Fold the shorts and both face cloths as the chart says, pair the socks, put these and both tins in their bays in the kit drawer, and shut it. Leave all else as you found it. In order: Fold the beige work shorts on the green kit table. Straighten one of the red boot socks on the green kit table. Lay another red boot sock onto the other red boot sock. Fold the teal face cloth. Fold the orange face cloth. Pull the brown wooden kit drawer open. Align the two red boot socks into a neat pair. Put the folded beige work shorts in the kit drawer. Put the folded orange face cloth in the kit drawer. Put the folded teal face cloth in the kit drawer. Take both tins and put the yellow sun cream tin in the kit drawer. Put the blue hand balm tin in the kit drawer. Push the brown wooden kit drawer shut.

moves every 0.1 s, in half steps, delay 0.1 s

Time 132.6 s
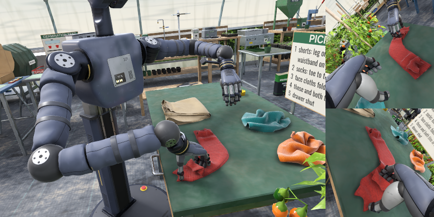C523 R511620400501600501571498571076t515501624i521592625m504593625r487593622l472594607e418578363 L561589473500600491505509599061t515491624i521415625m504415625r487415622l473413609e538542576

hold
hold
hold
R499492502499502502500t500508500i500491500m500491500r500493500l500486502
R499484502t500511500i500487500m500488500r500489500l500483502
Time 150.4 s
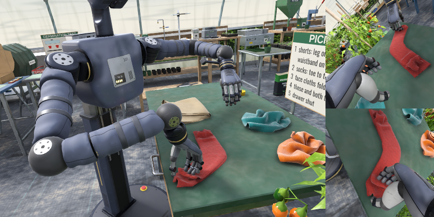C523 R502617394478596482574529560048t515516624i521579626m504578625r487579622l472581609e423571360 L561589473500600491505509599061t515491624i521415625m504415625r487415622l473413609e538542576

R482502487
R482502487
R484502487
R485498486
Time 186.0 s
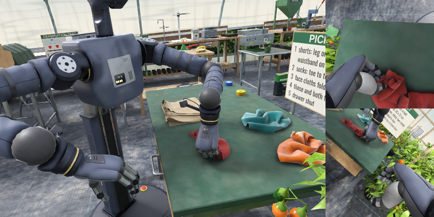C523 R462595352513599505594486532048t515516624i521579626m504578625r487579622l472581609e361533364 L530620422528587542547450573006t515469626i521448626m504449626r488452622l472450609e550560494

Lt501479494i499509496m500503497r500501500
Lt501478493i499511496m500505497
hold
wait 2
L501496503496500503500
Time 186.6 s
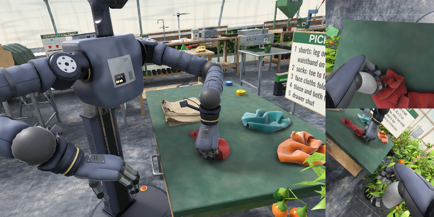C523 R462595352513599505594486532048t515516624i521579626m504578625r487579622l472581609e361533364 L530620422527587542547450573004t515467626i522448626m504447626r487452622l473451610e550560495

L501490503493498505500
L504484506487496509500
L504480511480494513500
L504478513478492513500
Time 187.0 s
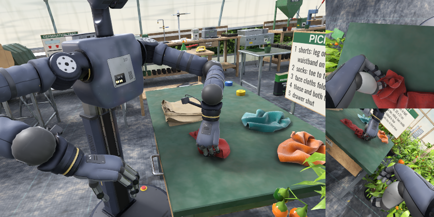C523 R462595352513599505594486532048t515516624i521579626m504578625r487579622l472581609e361533364 L530617423522591535548458577004t515467626i522448626m504447626r487452622l473451610e551560499

L504478513476492513500
L504482513475494514500
L504484513477494515500
L506488514476490513500
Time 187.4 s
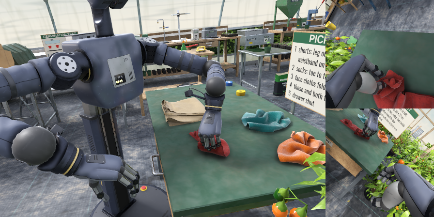C523 R462595352513599505594486532048t515516624i521579626m504578625r487579622l472581609e361533364 L531613425511598519547478586004t515466626i522448626m504447626r487452622l473451610e553562512

L508490515475486510500
L507492517478486509500
L506492519478486509500
L509494518476486508500
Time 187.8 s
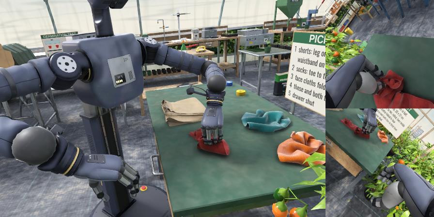C523 R462595352513599505594486532048t515516624i521579626m504578625r487579622l472581609e361533364 L532611428502600501539498592004t515466625i522448626m504447626r487452622l473451610e553565525

L508496520476486508500
L508496520478486509500
L508496520478486509500
L508498520475486510500
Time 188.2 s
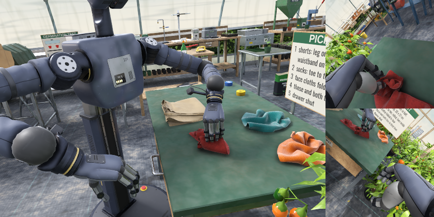C523 R462595352513599505594486532048t515516624i521579626m504578625r487579622l472581609e361533364 L533610431497599483528517594004t515466625i522447626m504447626r487452622l473451610e550567539

L507500517476486508500e481500555
L505504516477486506500e482498549
L504504518476486504500
L504506518475484501500
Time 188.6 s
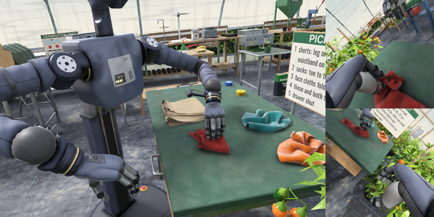C523 R462595352513599505594486532048t515516624i521579626m504578625r487579622l472581609e361532364 L535610435494594465517535592004t514466625i522447626m504446626r487452622l473451610e546567551

L504506518475484501500
L503508517477484502500
L504510515475484501500
L504512515475486501500
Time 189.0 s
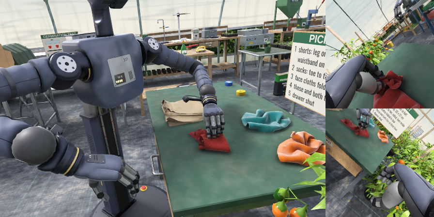C523 R462595352513599505594486532048t515516624i521579626m504578625r487579622l472581609e361532364 L536611438499585448505552585004t514466625i522447626m504446626r487452622l473451610e540569561

L503512517477486502500
L501514516477486502500
L502514514479486503500
L502512510484488501500
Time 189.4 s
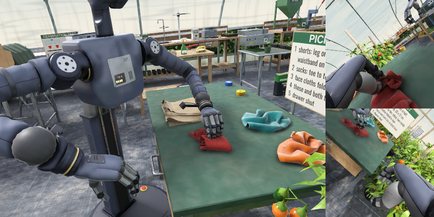C523 R462595352513599505594486532048t515516624i521579626m504578625r487579622l472581609e361532364 L536613441504574433496567574004t514465625i522447626m504446626r487452622l473451610e530576568

L502508505489492499500
L501504503
hold
hold
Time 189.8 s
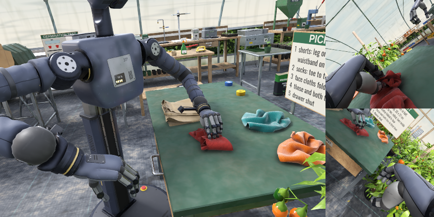C523 R462595352513599505594486532048t515516624i521579626m504578625r487579622l472581609e361532364 L537614442508570429493572569004t514465625i522447626m504446626r487452622l473451610e524581570

hold
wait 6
L501494498500494500500
L504490502502488501500
L504492504504484502500
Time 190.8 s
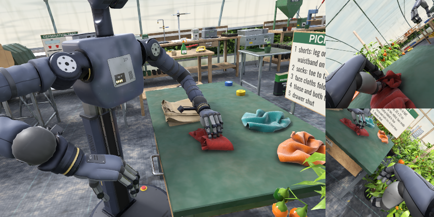C523 R462595352513599505594486532048t515516624i521579626m504578625r487579622l472581609e361532364 L537614441510570429491571569004t514465625i522447626m504446626r487452622l473451610e522583570

L508494506506484501500
L508496506506484501500
L508500506504484500500e426548483
L508504506504484502500
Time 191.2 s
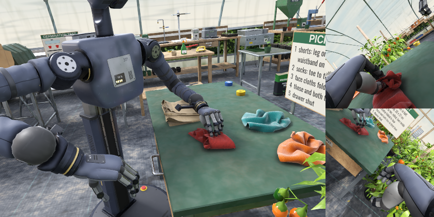C523 R462595352513599505594486532048t515516624i521579626m504578625r487579622l472581609e361532364 L539612443517573434482568571004t514465625i522447626m504446626r487452622l473451610e507594569

L508506506504484502500
L509512504504484500500
L507514504504484500500
L505508503502490501500
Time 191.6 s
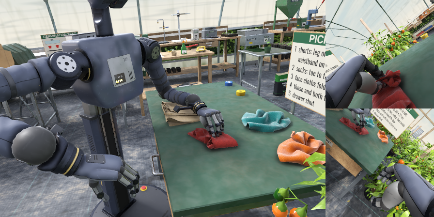C523 R462595352513599505594486532048t515516624i521579626m504578625r487579622l472581609e361532364 L541615444524575438473566570004t514465625i522447626m504446626r487451622l473451610e493603564

hold
hold
hold
hold
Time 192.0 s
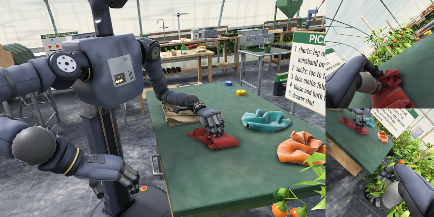C523 R462595352513599505594486532048t515516624i521579626m504578625r487579622l472581609e361532364 L542615445526575440470566569004t514465625i522447626m504446626r487451622l473451610e489605562

hold
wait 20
L500498500502500501500t503484495i499508497m501504498r500498500l499497500
L500496500504500502500t502498498i499495500m500493499r500492500l497487501
L501496498t501511499i499482500m500482500r499475502l499474501
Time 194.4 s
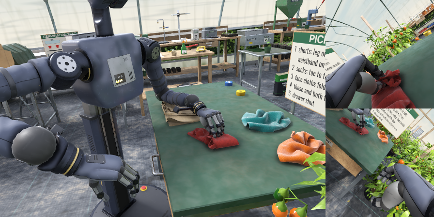C523 R462595352513599505594486532048t515516624i521579626m504578625r487579622l472581609e361532364 L542615445525576440470565570004t514465625i522447626m504446626r487450622l472450609e489605562

L501496498502500501500t501516499i499480499m500485499r500481500l500477500
L501494498504500502500t500516500i499483498m500486499r501488499
L501494498504500502500t500508500i500492499m500494499r501494498l502494499
L501496498504500502500t500502500i500498500l501498499
